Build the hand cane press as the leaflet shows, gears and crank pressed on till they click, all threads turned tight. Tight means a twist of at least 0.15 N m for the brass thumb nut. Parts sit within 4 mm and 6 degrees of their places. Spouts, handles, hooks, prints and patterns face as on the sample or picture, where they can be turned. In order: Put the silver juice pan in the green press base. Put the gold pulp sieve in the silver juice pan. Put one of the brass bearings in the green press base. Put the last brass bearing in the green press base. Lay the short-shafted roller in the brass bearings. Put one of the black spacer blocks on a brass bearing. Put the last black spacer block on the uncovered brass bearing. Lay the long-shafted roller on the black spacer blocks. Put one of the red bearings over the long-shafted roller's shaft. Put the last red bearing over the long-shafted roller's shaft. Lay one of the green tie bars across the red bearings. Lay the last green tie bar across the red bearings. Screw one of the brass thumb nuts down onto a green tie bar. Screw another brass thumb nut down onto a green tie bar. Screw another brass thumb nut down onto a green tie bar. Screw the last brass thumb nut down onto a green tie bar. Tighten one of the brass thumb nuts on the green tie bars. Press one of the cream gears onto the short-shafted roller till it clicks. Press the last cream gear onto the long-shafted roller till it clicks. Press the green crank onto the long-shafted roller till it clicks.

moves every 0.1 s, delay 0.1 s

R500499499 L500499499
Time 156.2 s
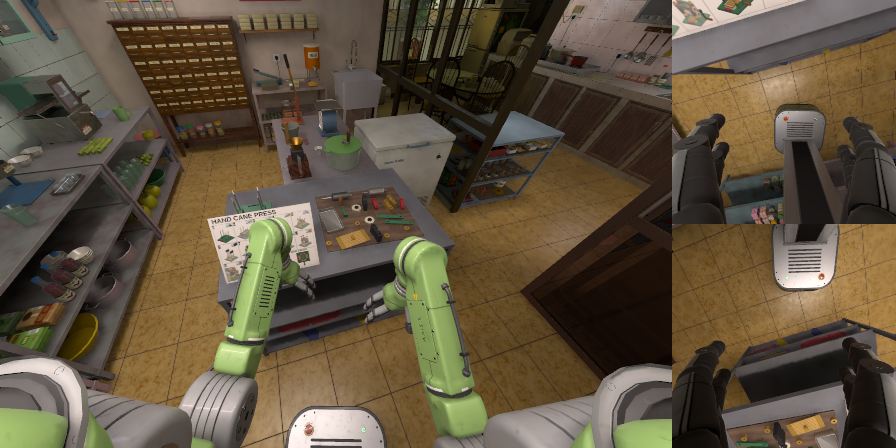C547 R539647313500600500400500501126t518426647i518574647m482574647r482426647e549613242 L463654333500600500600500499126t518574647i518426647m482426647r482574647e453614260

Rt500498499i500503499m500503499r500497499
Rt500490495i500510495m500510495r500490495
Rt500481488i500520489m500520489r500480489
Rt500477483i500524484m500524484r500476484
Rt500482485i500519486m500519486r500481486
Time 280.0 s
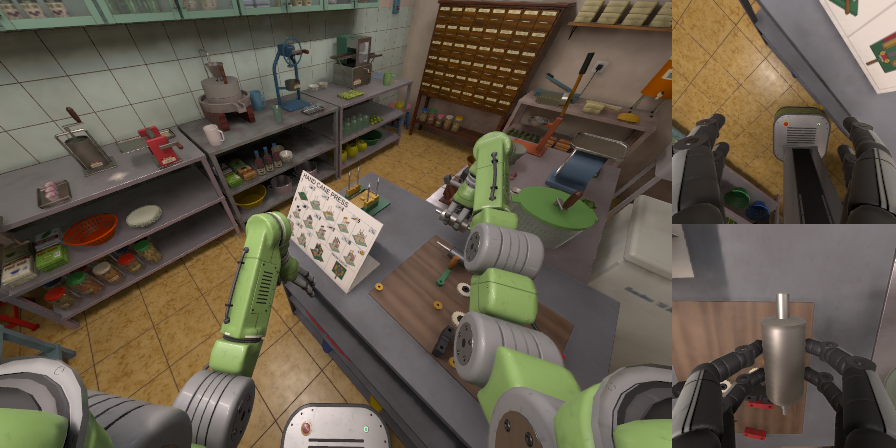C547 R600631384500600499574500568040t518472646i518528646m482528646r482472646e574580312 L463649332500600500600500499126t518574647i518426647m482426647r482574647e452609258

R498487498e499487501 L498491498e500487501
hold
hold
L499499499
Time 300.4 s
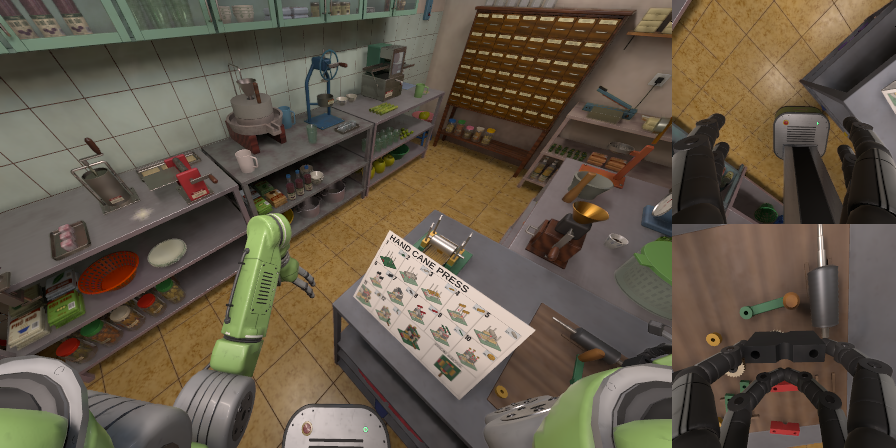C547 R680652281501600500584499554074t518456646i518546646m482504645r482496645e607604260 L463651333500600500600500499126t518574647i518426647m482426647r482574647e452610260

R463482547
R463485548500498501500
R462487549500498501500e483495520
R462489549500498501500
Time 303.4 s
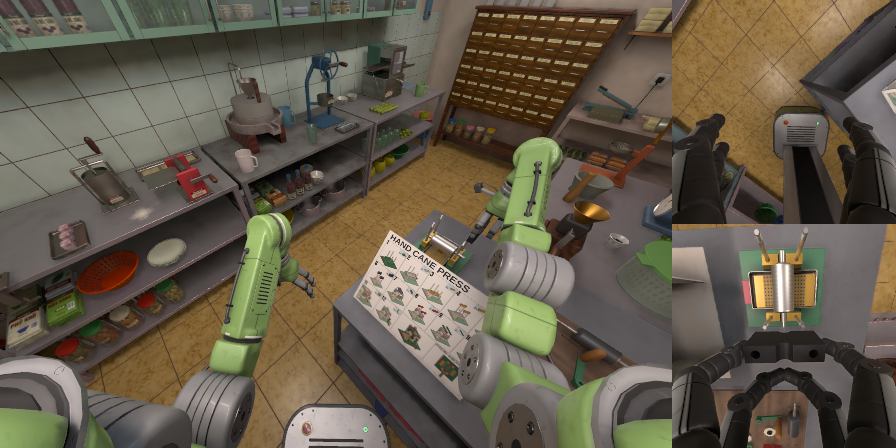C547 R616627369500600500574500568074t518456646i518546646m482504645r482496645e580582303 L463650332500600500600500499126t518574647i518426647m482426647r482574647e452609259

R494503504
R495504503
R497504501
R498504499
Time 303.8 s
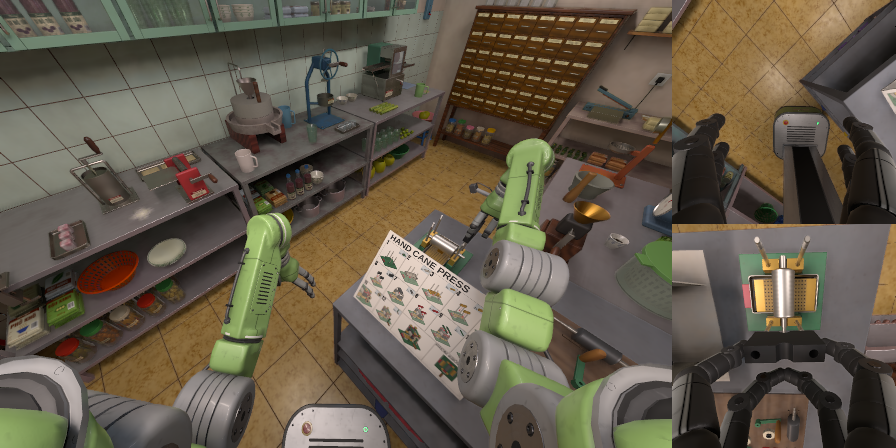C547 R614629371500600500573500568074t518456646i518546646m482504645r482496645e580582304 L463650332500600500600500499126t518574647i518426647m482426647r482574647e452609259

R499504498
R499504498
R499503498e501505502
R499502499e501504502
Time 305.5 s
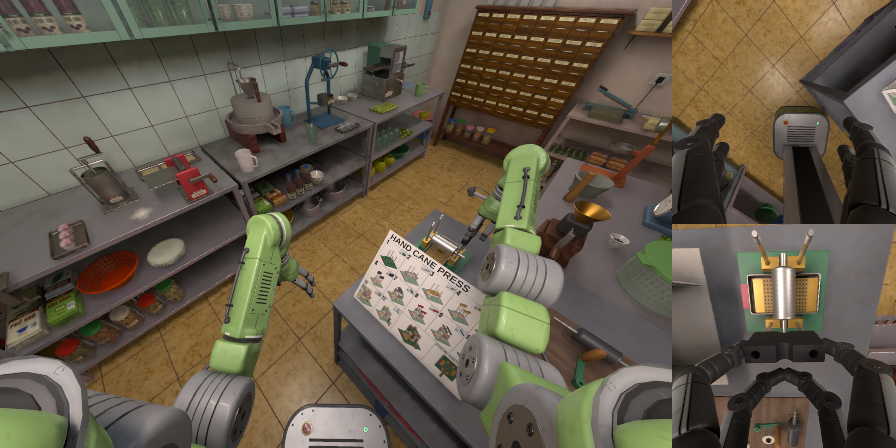C547 R614633371500600500573500568074t518456646i518546646m482504645r482496645e580585304 L463650332500600500600500499126t518574647i518426647m482426647r482574647e452609259

R499519498
R499524499
R499525499
R498525499
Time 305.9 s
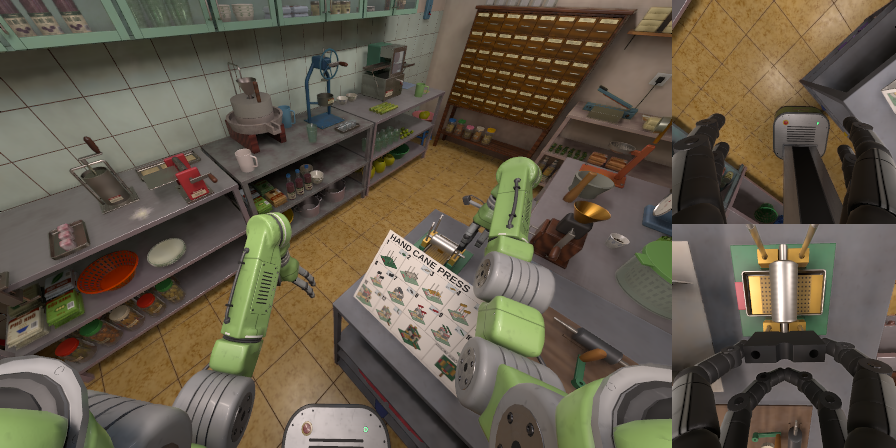C547 R614640371500600500573500568074t518456646i518546646m482504645r482496645e579590303 L463650332500600500600500499126t518574647i518426647m482426647r482574647e452609259

R498524499
R499520499
R499515498
R499510498
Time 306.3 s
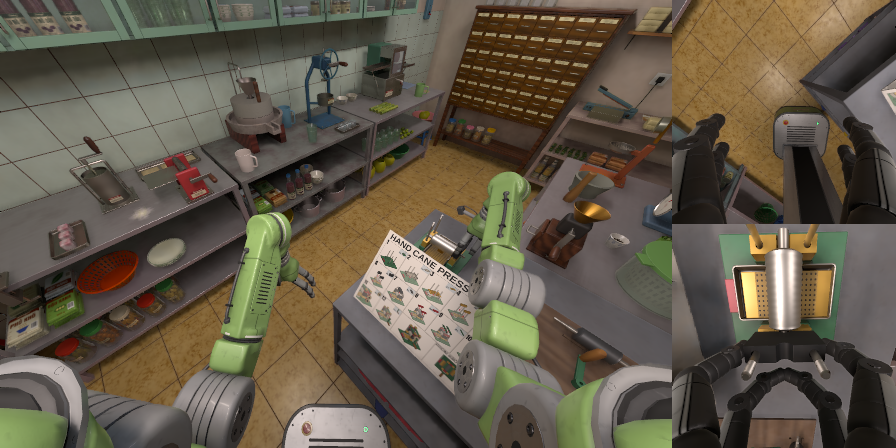C547 R614652371500600500573500568074t518456646i518546646m482504645r482496645e579596303 L463650332500600500600500499126t518574647i518426647m482426647r482574647e452609259

R499506499
hold
hold
hold
Rt500520497i500470495m500476486r500524486
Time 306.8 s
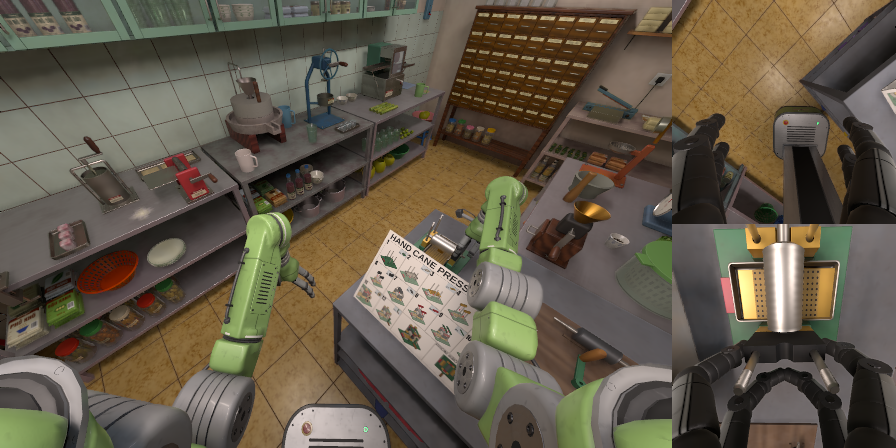C547 R614654371500600500573500568076t518455646i518547647m482505646r482495646e579597302 L463650332500600500600500499126t518574647i518426647m482426647r482574647e452609259

Rt500499500i500500501m500499500r500501500
Ri500501500m500501500r500499500
R499498499t500499500i500501500m500501499r500499499
Rt500499500i500501500m500501499r500499499
R499497499t500498500i500501500m500502499r500498499
R499495498t500492500i500508500m500512501r500488501
R499492498t500488500i500513500m500524501r500476501
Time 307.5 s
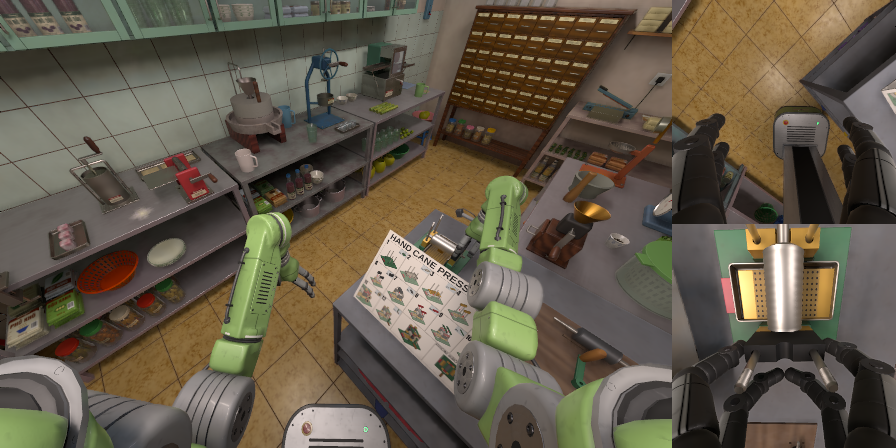C547 R614654371500600500573500568082t518452646i518550647m482508645r482492645e579597302 L463650332500600500600500499126t518574647i518426647m482426647r482574647e452609259

R499488499t500485500i500516500m500533501r500467501e501497502 Le500499501
R499482499t500488500i500512499m500533500r500467500e501494503
R499475499t500495500i500505500m500525500r500475500e501489504
R499469499t500501500i500499500
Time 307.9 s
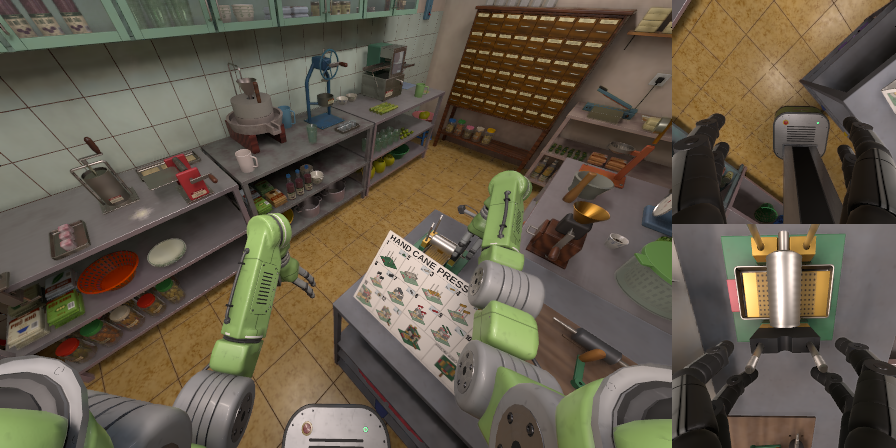C547 R614649371500600500573500568115t518435646i518566647m482544647r482456647e579597303 L463651332500600500600500499126t518574647i518426647m482426647r482574647e452610259

R499468499t500504500i500497500m500507500r500493500
R499471498t500505500i500496500
R499478498t500504500i500496500
R499486498t500504500i500496500
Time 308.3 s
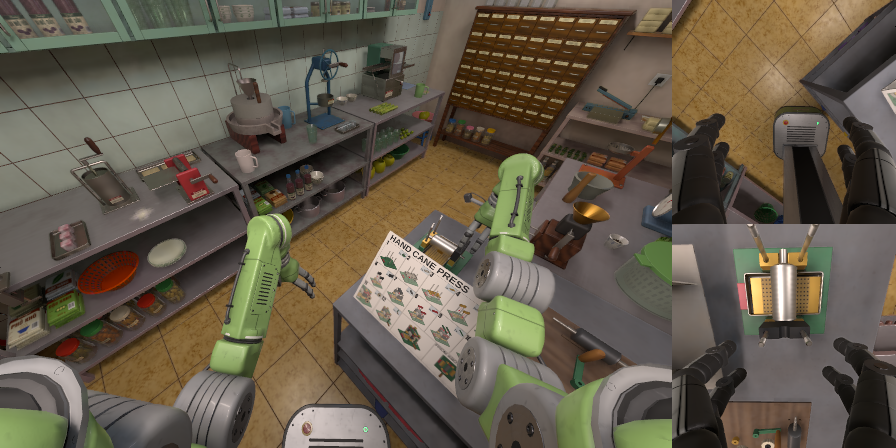C547 R614637371501600500573499568107t518440647i518563647m482554647r482446647e579590303 L463651332500600500600500499126t518574647i518426647m482426647r482574647e452610259

R500493495t500504500i500496500
R501498490t500504500i500496500
R503500482i500495500
R505500474i500496500
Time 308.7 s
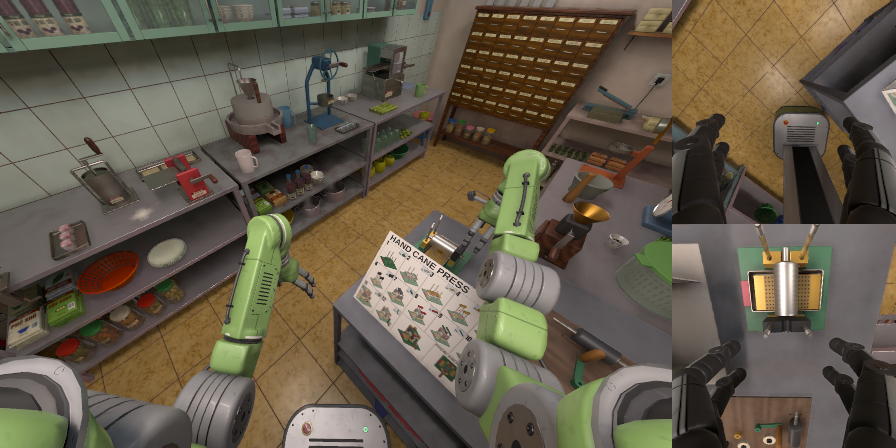C547 R614634369500600500573500568099t518444646i518559647m482554647r482446647e579588302 L463651332500600500600500499126t518574647i518426647m482426647r482574647e452610259

R508501464
R510503457500499501500
R512505450
R513507444499499500500e495508463 Le500501501
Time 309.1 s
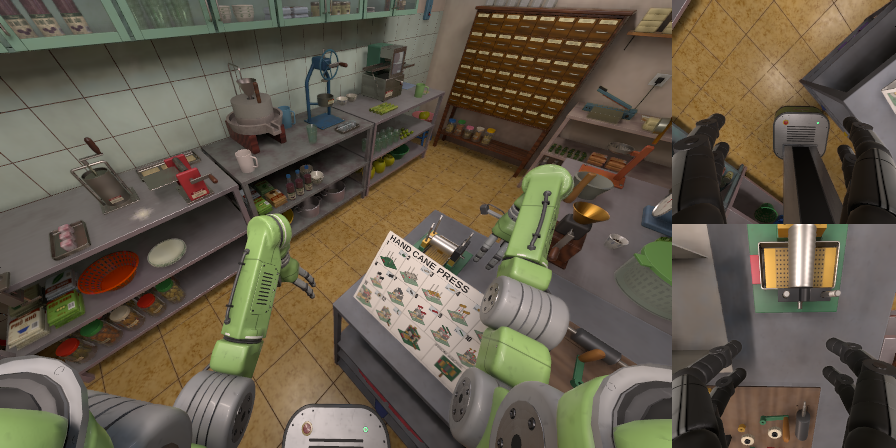C547 R619635353500600501573499569094t518445646i518555647m482554647r482445647e579593291 L463651332500600500600500499126t518574647i518426647m482426647r482574647e452610259

R513508442499499500500e494510462
R513509442499499500500
R514512443499498500500
R514512443e494517470
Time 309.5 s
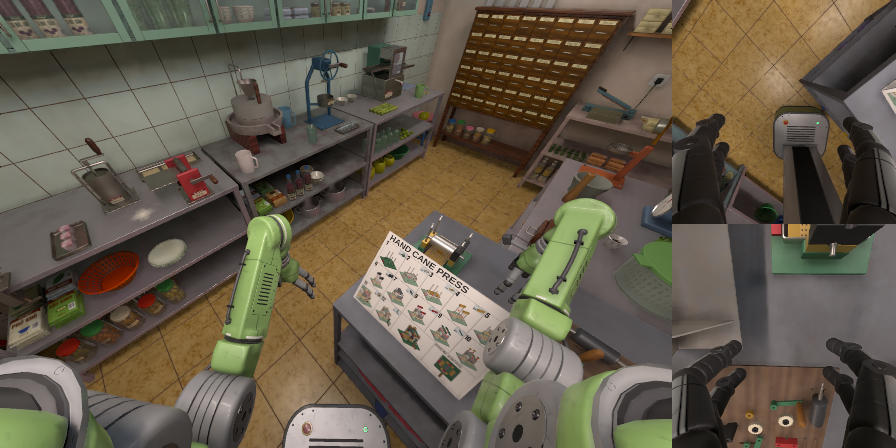C547 R625640329500600501571499570094t518445646i518555647m482554647r482445647e576599275 L463651333500600500600500499126t518574647i518426647m482426647r482574647e452611259

R514513443499499501500e494519472 Le500501501
R514513443499498501500e494517474 Le500499500
R514513443499498500500
R513514442
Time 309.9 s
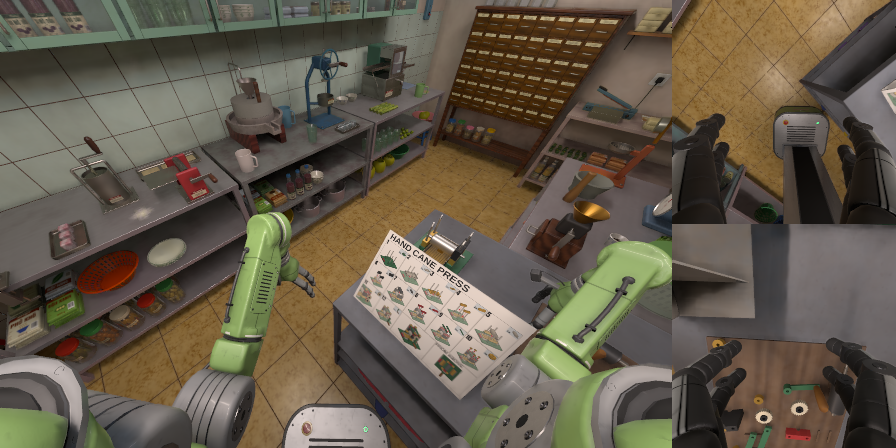C547 R630643308500600501570499572094t518445646i518555647m482554647r482445647e573605262 L463650333500600500600500499126t518574647i518426647m482426647r482574647e452609260

R513515443499498500500
R513514443
R514513443499499500500
R514512443499499500500
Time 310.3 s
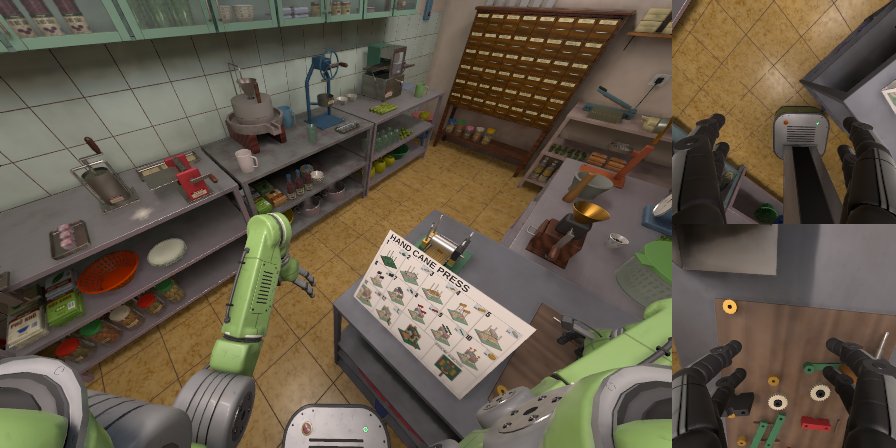C547 R637650281499600501568500573094t518445646i518555647m482554647r482445647e570611253 L463650333500600500600500499126t518574647i518426647m482426647r482574647e452609260

R514511443499498500500
R513510443
R513509443499499499500e505503488
R514508443499499499500
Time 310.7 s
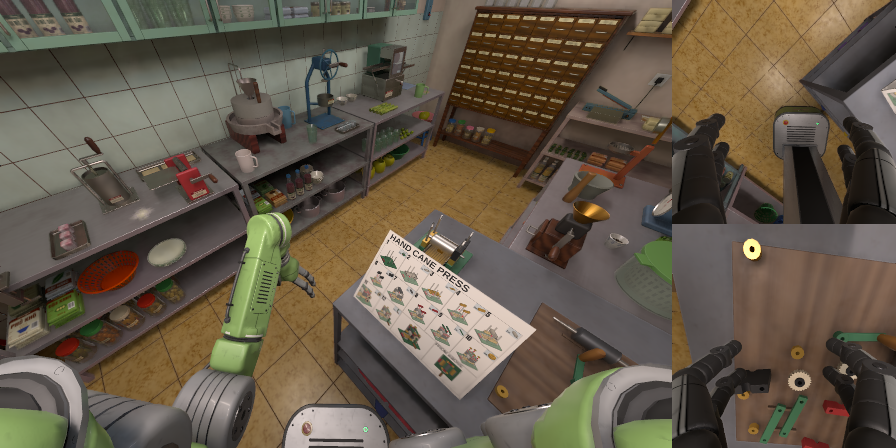C547 R643655256499600501566500575094t518445646i518555647m482554647r482445647e570615247 L463650333500600500600500499126t518574647i518426647m482426647r482574647e452609260

R513506447
R511504453499499500500
R509502462
R507500470
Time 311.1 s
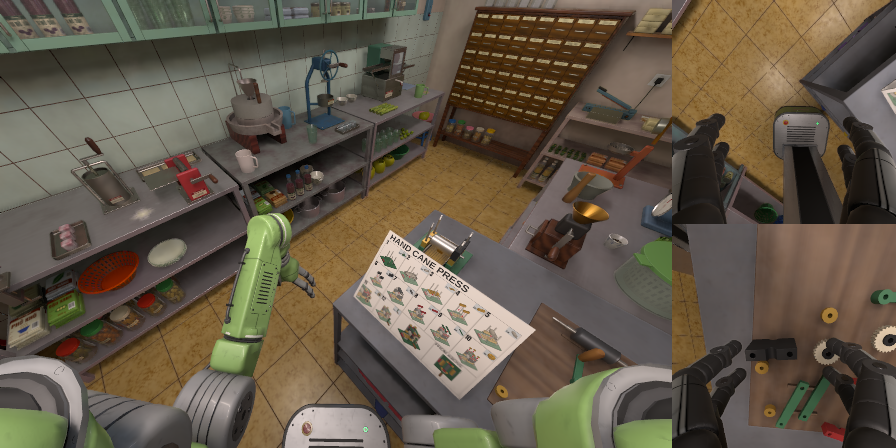C547 R648658237499600501565500576094t518445646i518555647m482554647r482445647e575616242 L463651333500600500600500499126t518574647i518426647m482426647r482574647e452610260

R505499480
R502499488
R501499494
hold
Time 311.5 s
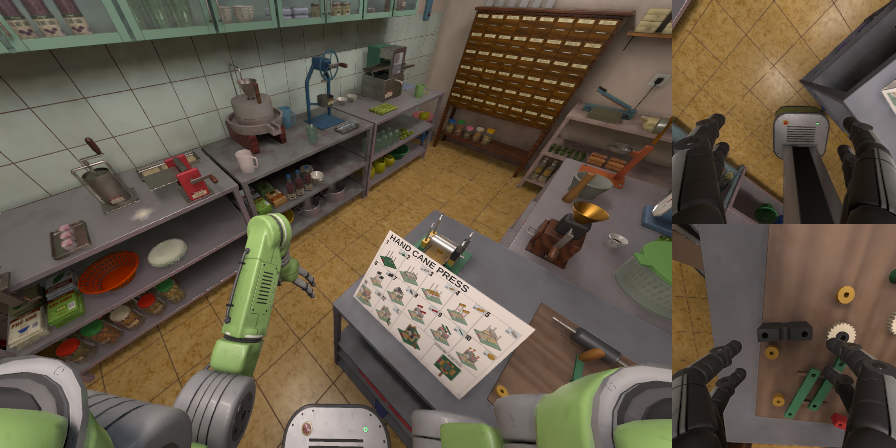C547 R651658228499600500565500576094t518445646i518555647m482554647r482445647e578616239 L463651333500600500600500499126t518574647i518426647m482426647r482574647e452610260

hold
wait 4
R499500500
hold
hold
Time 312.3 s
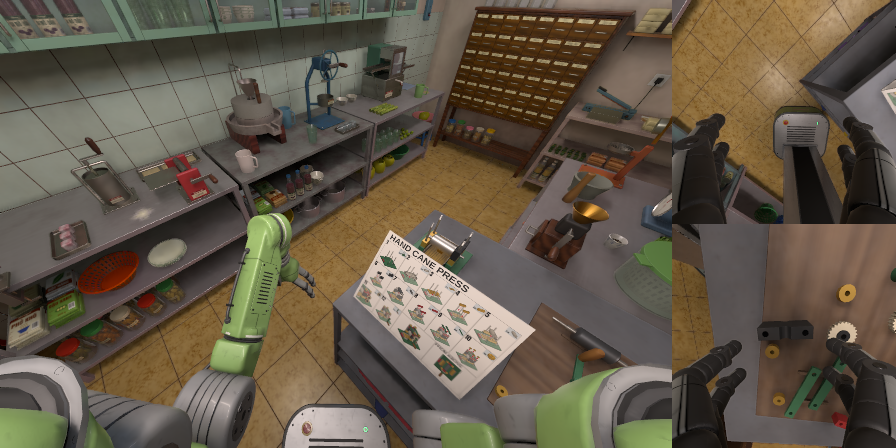C547 R651659227499600500565500576094t518445646i518555647m482554647r482445647e578616239 L463651333500600500600500499126t518574647i518426647m482426647r482574647e452610260

R499499500
hold
R499500500
R499503500
R499508500
R499514501500499499500
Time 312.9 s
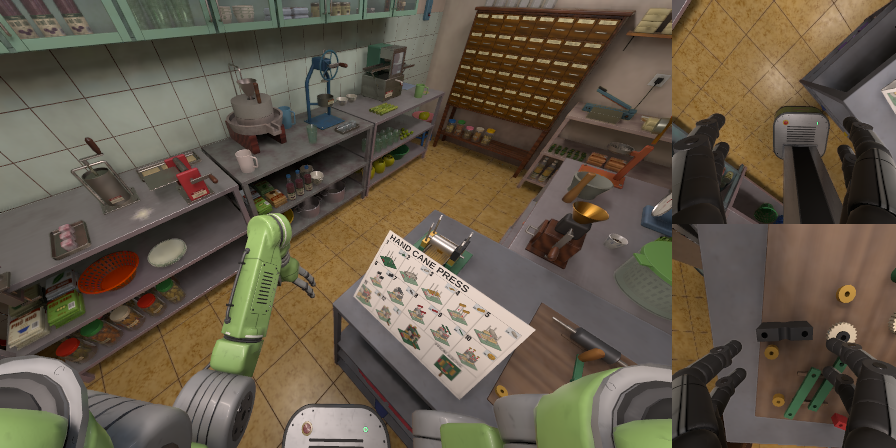C547 R651659228499600500565500576094t518445646i518555647m482554647r482445647e578617239 L463651333500600500600500499126t518574647i518426647m482426647r482574647e452610260

R499520501
R499521501
R499518500
R499513500
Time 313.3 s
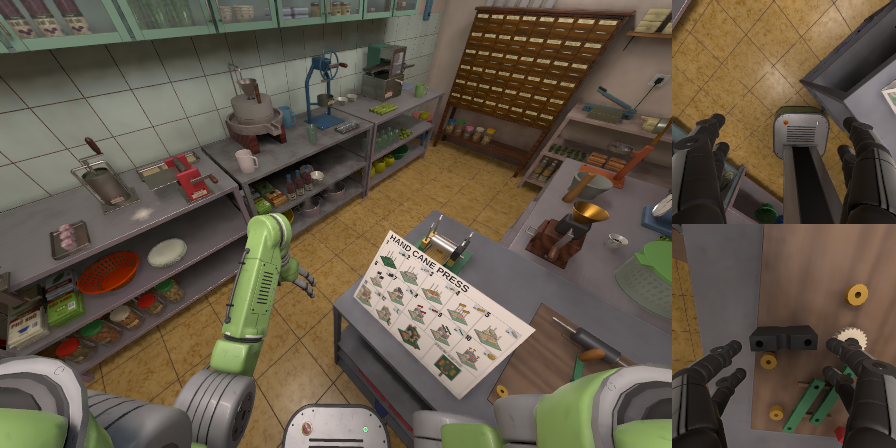C547 R651667228500600500565500576094t518445646i518555647m482554647r482445647e576621239 L463651333500600500600500499126t518574647i518426647m482426647r482574647e452610260

R499510499
R499505499
hold
hold
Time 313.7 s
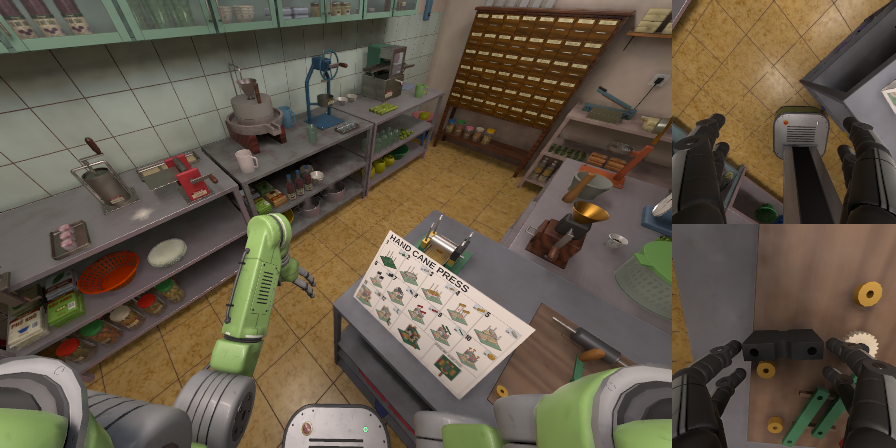C547 R651672228500600500565500576094t518445646i518555647m482554647r482445647e576623240 L463651333500600500600500499126t518574647i518426647m482426647r482574647e452610260

Rt500502500i500497500m500498500r500502500
Rt500504500i500495500m500496500r500504500
Rt500504500i500495500
Rt500503500i500495500m500496500r500504500
Rt500502500i500495500m500496500r500504500
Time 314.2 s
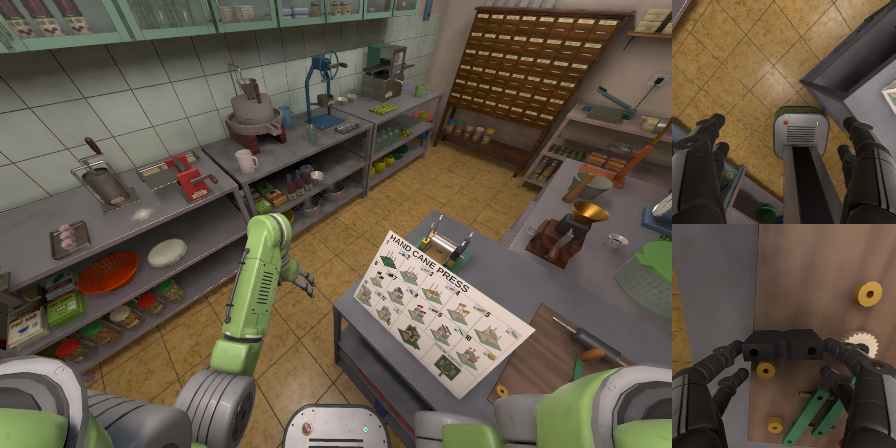C547 R651672228500600500565500576086t518449646i518551647m482551647r482449647e576623240 L463651333500600500600500499126t518574647i518426647m482426647r482574647e452610260

Rt500502500i500495500m500496500r500504500
Rt500503500i500495500m500496500r500504500
Rt500503500i500495500m500496500r500504500
Rt500499500i500501500m500496500r500504500
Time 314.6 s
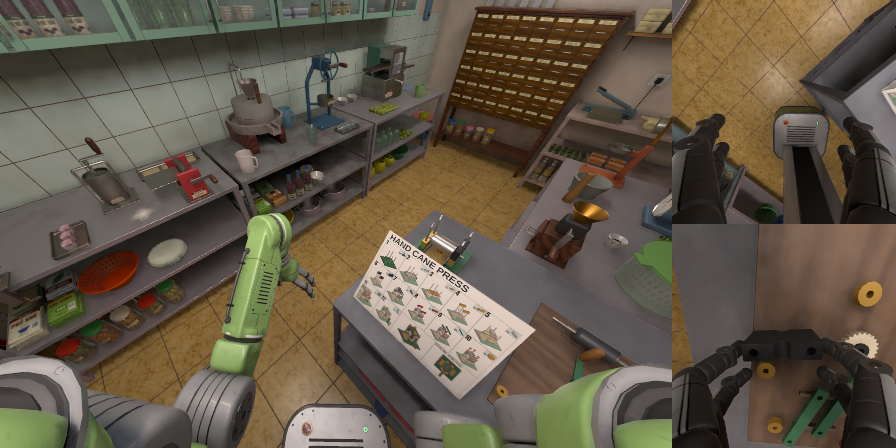C547 R651672228500600500565500576079t518451646i518546647m482547647r482453647e576623240 L463651333500600500600500499126t518574647i518426647m482426647r482574647e452610260

Ri500501500m500496500r500504500
Rm500495500r500505500
Rm500495500r500505500
Rm500495500r500505500
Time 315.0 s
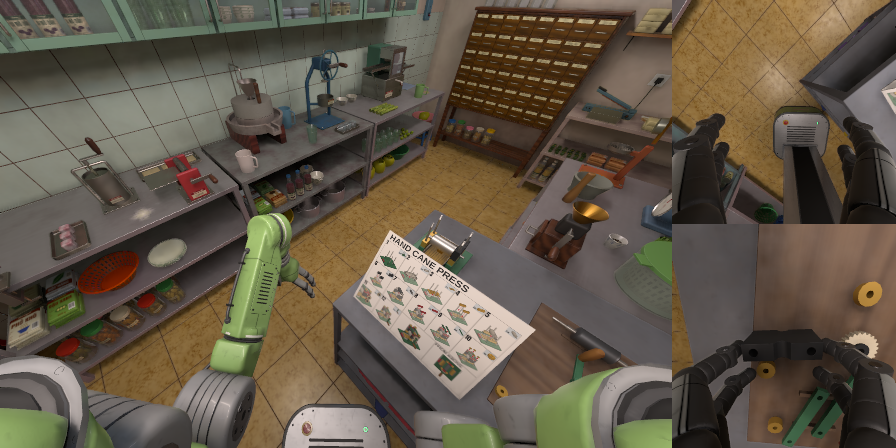C547 R651672228500600500565500576081t518450646i518547647m482541647r482459647e576623240 L463651333500600500600500499126t518574647i518426647m482426647r482574647e452610260

Rm500495500r500505500
Rm500495500r500505500
Rm500495500r500505500
Rm500495500r500505500
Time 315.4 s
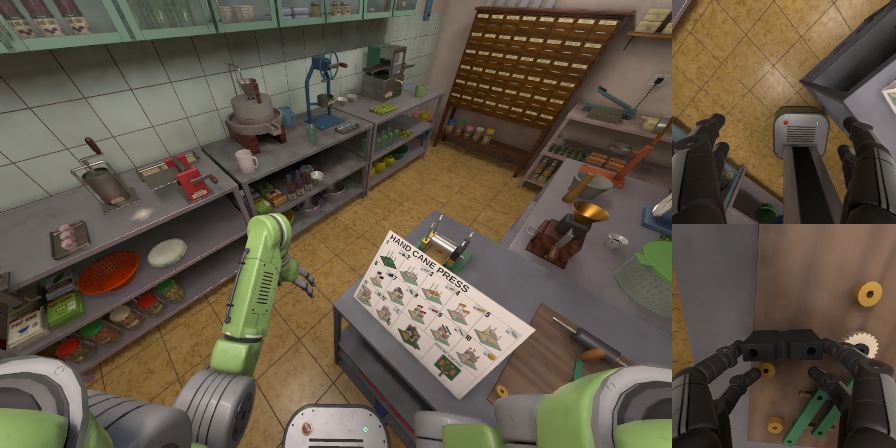C547 R651672228500600500565500576081t518450646i518547647m482536647r482464647e576623240 L463651333500600500600500499126t518574647i518426647m482426647r482574647e452610260

Rm500495500r500505500
Rm500494500r500506500
Rm500494500r500506500
Rm500494500r500506500
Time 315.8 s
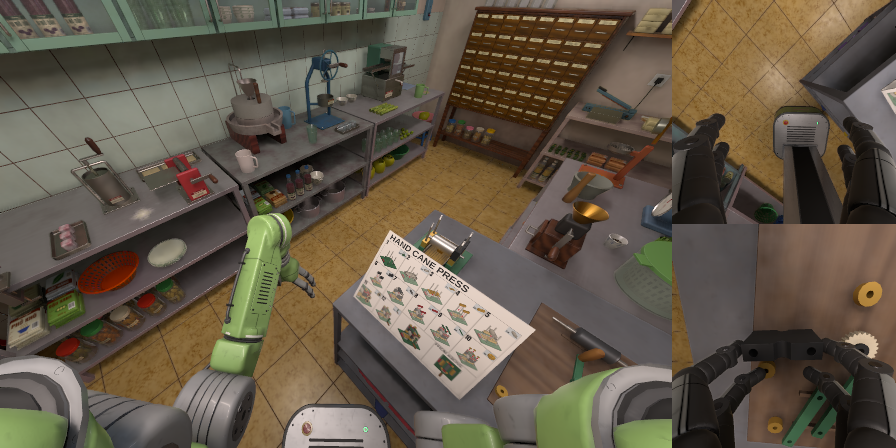C547 R651672228500600500565500576081t518450646i518547647m482530647r482470647e576623240 L463651333500600500600500499126t518574647i518426647m482426647r482574647e452610260

Rm500494500r500506500
Rm500494500r500506500
Rm500494500r500506500
Rm500494500r500506500
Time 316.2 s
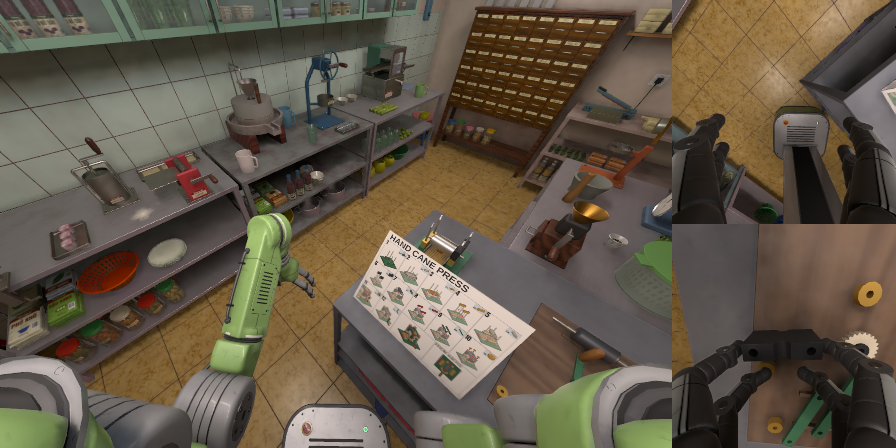C547 R651672228500600500565500576081t518450646i518547647m482522647r482478647e576623240 L463651333500600500600500499126t518574647i518426647m482426647r482574647e452610260

Rm500494500r500506500
Rm500494500r500506500
Rm500494499r500506499
Rm500494499r500506499
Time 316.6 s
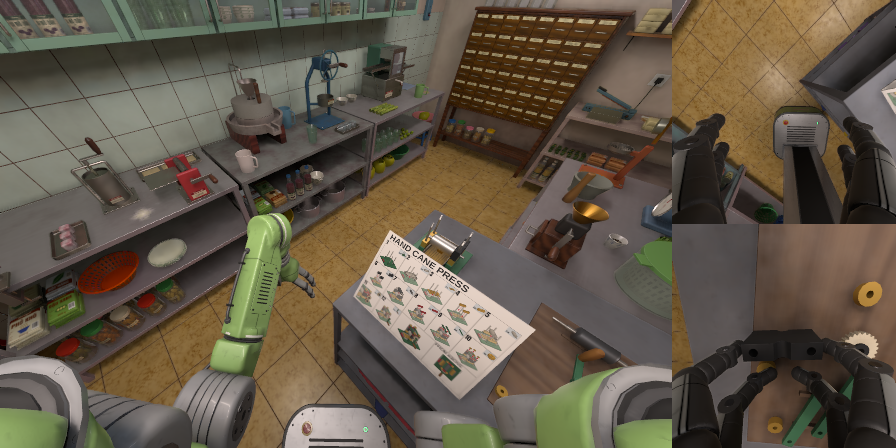C547 R651672228500600500565500576081t518450646i518547647m482515647r482485647e576623240 L463651333500600500600500499126t518574647i518426647m482426647r482574647e452610260

Rm500494500r500506500
hold
Rm500495500r500505500
Rm500495500r500506500
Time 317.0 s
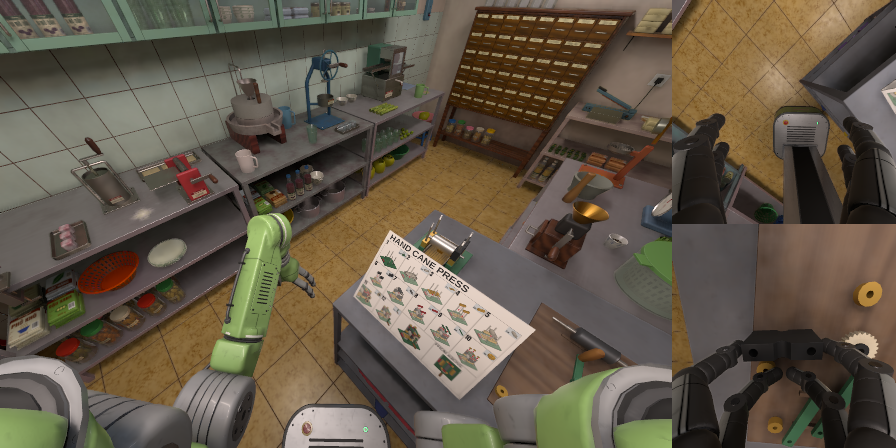C547 R651672228500600500565500576081t518450646i518547647m482510647r482490647e576623240 L463651333500600500600500499126t518574647i518426647m482426647r482574647e452610260

Rt500516499i500479498m500483491r500517491
Rt500504500i500498500m500497500r500503500
Rt500506500i500492500m500492497r500508497
Rt500521498i500471495m500474485r500526485
Rt500535493i500451485m500460469r500540469
R499498500t500539491i500446481m500457464r500543464
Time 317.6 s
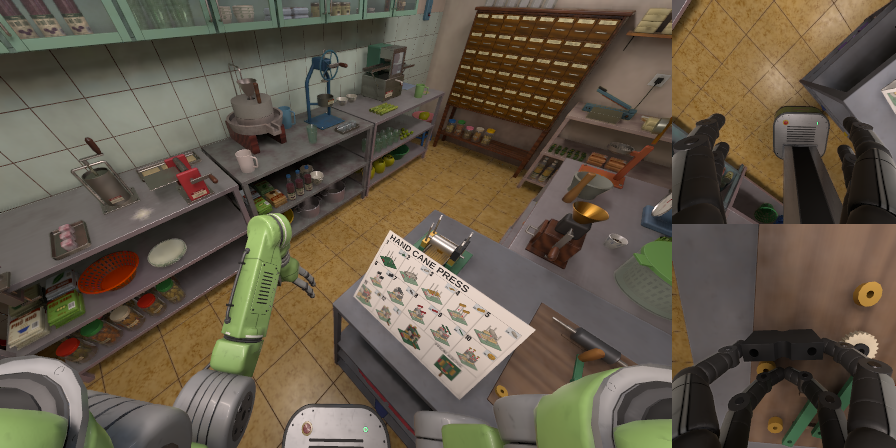C547 R651672228500600500565500576075t518454646i518545646m482505646r482495646e576623240 L463651333500600500600500499126t518574647i518426647m482426647r482574647e452610260

R499495500t500539490i500445480m500456464r500544464
R499490500
R498482504
R497476511
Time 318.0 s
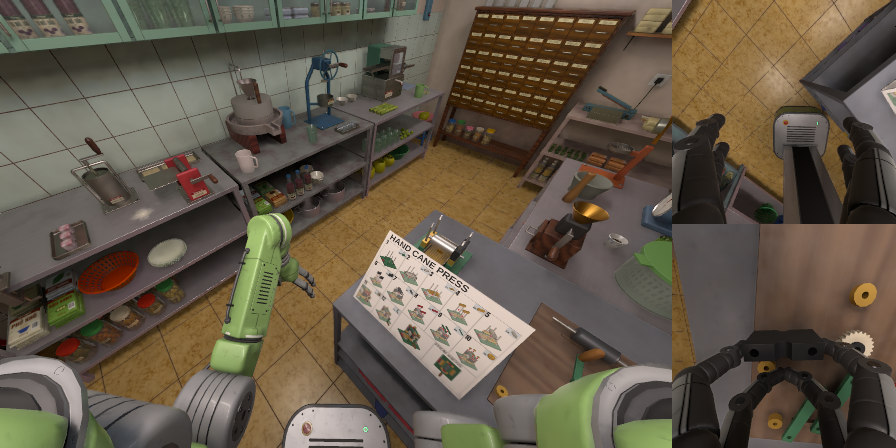C547 R650669229500600500565500576074t518455646i518545646m482505646r482496646e576622240 L463651333500600500600500499126t518574647i518426647m482426647r482574647e452610260

R495478526
R492484541e494494511
R489486551
R487486556
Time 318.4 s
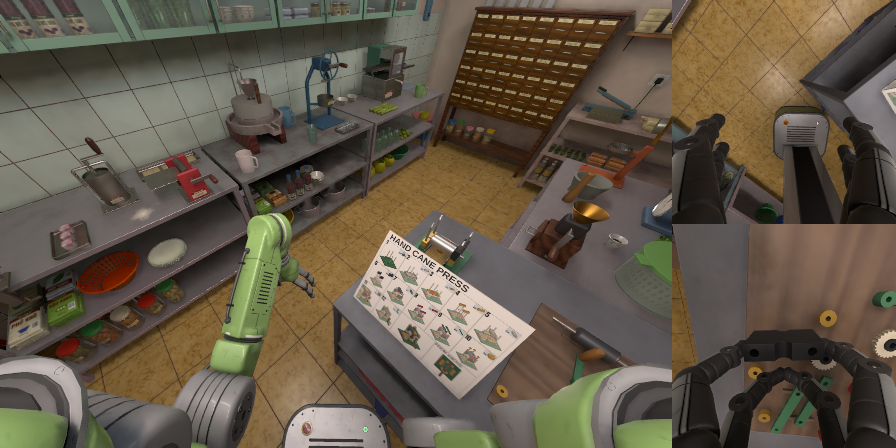C547 R649662239500600500565500576074t518455646i518545646m482505646r482496646e574619243 L463650333500600500600500499126t518574647i518426647m482426647r482574647e452610260

R485486558
R483486557
R483486557
R483486557e499490513
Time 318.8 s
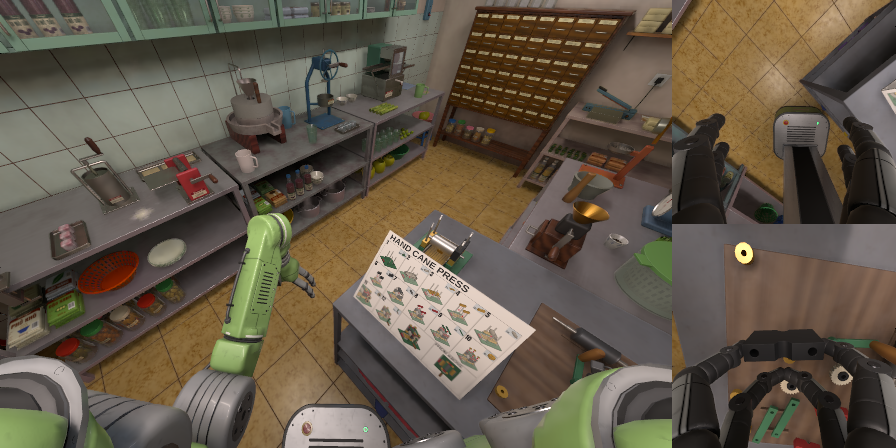C547 R642655267501600499565500576074t518455646i518545646m482505646r482496646e570614248 L463651333500600500600500499126t518574647i518426647m482426647r482574647e452610260

R483485557e503494515
R483485557502501501500e506493517
R484484557e507490519
R484483557501501500500e508488522 Le500500500
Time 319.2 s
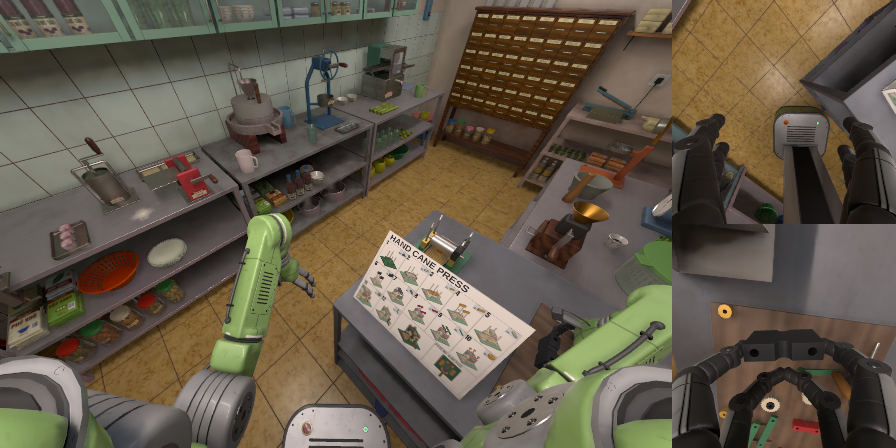C547 R635650292500600500565500576074t518455646i518545646m482505646r482496646e571611255 L463651333500600500600500499126t518574647i518426647m482426647r482574647e452610260

R483482556501501500500
R483482555501501500500
R482481555501502500500
R482480555
